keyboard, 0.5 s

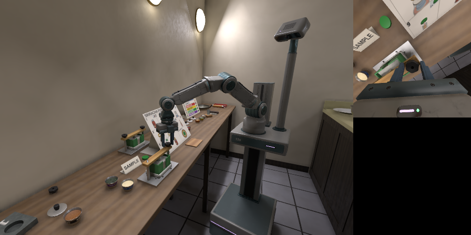R -53 386 841, 0 100 0, 86 0 51, 43. Base. Camera 516, 0 27 96, 100 1 0

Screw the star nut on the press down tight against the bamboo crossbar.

> q60
